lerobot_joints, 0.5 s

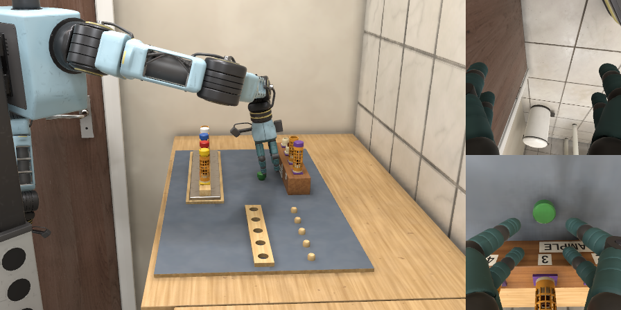R joints 68 55 -85 85 69 -74 -12, 536 -344 956, 12 -12 -99, 71 71 0, 46, tips 19 -31 131, 19 31 131, -19 31 131, -19 -31 131. L joints 23 32 -128 63 -156 38 -31, 73 338 585, -11 29 -95, -68 -72 -14, 112, tips 19 66 131, 19 -66 131, -19 -66 131, -19 66 131. Torso joints 827. Base. Camera -516 -1171 1463, 69 64 -34, 68 -74 0
{"right_j1.pos": 68.3, "right_j2.pos": 54.6, "right_j3.pos": -84.6, "right_j4.pos": 84.5, "right_j5.pos": 68.6, "right_j6.pos": -74.0, "right_j7.pos": -11.8, "right_grip.pos": 41, "right_thumb_x.pos": 18.7, "right_thumb_y.pos": -31.0, "right_thumb_z.pos": 131.0, "right_index_x.pos": 18.6, "right_index_y.pos": 31.0, "right_index_z.pos": 131.1, "right_middle_x.pos": -18.6, "right_middle_y.pos": 30.7, "right_middle_z.pos": 131.2, "right_ring_x.pos": -18.6, "right_ring_y.pos": -30.7, "right_ring_z.pos": 130.6, "left_j1.pos": 22.6, "left_j2.pos": 31.6, "left_j3.pos": -128.0, "left_j4.pos": 62.9, "left_j5.pos": -156.0, "left_j6.pos": 38.5, "left_j7.pos": -31.1, "left_grip.pos": 100, "left_thumb_x.pos": 18.6, "left_thumb_y.pos": 66.1, "left_thumb_z.pos": 131.0, "left_index_x.pos": 18.6, "left_index_y.pos": -66.1, "left_index_z.pos": 131.0, "left_middle_x.pos": -18.6, "left_middle_y.pos": -66.1, "left_middle_z.pos": 131.0, "left_ring_x.pos": -18.6, "left_ring_y.pos": 66.1, "left_ring_z.pos": 131.0, "t1.pos": 826.9, "forward.pos": 0.0, "left.pos": 0.0, "turn_left.pos": 0.0}

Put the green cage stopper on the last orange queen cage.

{"right_j1.pos": 68.1, "right_j2.pos": 54.4, "right_j3.pos": -84.7, "right_j4.pos": 84.4, "right_j5.pos": 68.4, "right_j6.pos": -73.9, "right_j7.pos": -11.5, "right_grip.pos": 33, "right_thumb_x.pos": 18.8, "right_thumb_y.pos": -25.0, "right_thumb_z.pos": 131.0, "right_index_x.pos": 18.6, "right_index_y.pos": 24.9, "right_index_z.pos": 131.1, "right_middle_x.pos": -18.6, "right_middle_y.pos": 24.7, "right_middle_z.pos": 131.2, "right_ring_x.pos": -18.6, "right_ring_y.pos": -25.7, "right_ring_z.pos": 130.6, "left_j1.pos": 22.6, "left_j2.pos": 31.6, "left_j3.pos": -128.0, "left_j4.pos": 62.9, "left_j5.pos": -155.9, "left_j6.pos": 38.5, "left_j7.pos": -31.1, "left_grip.pos": 100, "left_thumb_x.pos": 18.6, "left_thumb_y.pos": 66.1, "left_thumb_z.pos": 131.0, "left_index_x.pos": 18.6, "left_index_y.pos": -66.1, "left_index_z.pos": 131.0, "left_middle_x.pos": -18.6, "left_middle_y.pos": -66.1, "left_middle_z.pos": 131.0, "left_ring_x.pos": -18.6, "left_ring_y.pos": 66.1, "left_ring_z.pos": 131.0, "t1.pos": 826.9, "forward.pos": 0.0, "left.pos": 0.0, "turn_left.pos": 0.0}
